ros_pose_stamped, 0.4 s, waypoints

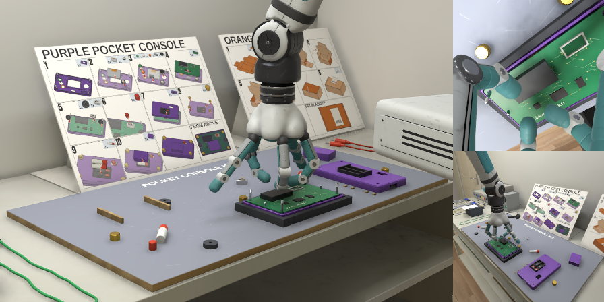R 404 220 56, -1 -3 -100, -96 -28 2, 34, tips 0 -25 132, 109 -35 133, 15 20 132, -15 20 132, -113 -37 129. Base. Camera -617 859 424, 86 -45 -25, -46 -89 2
pose: {position: {x: 0.4045, y: 0.2203, z: 0.0563}, orientation: {x: 0.799, y: -0.601, z: 0.003, w: 0.014}}
gripper: {position: 0.0339}
thumb: {thumb_x: 0.0000, thumb_y: -0.0251, thumb_z: 0.1321}
index: {index_x: 0.1088, index_y: -0.0355, index_z: 0.1329}
middle: {middle_x: 0.0147, middle_y: 0.0201, middle_z: 0.1318}
ring: {ring_x: -0.0149, ring_y: 0.0199, ring_z: 0.1321}
little: {little_x: -0.1128, little_y: -0.0366, little_z: 0.1292}
base: {forward: 0.0000, left: 0.0000, turn_left: 0.000}

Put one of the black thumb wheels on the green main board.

pose: {position: {x: 0.3547, y: 0.3025, z: 0.0624}, orientation: {x: 0.712, y: -0.702, z: 0.002, w: 0.007}}
gripper: {position: 0.0302}
thumb: {thumb_x: 0.0000, thumb_y: -0.0222, thumb_z: 0.1309}
index: {index_x: 0.1107, index_y: -0.0360, index_z: 0.1310}
middle: {middle_x: 0.0131, middle_y: 0.0182, middle_z: 0.1307}
ring: {ring_x: -0.0129, ring_y: 0.0175, ring_z: 0.1310}
little: {little_x: -0.1105, little_y: -0.0360, little_z: 0.1310}
base: {forward: -0.0001, left: 0.0001, turn_left: 0.000}
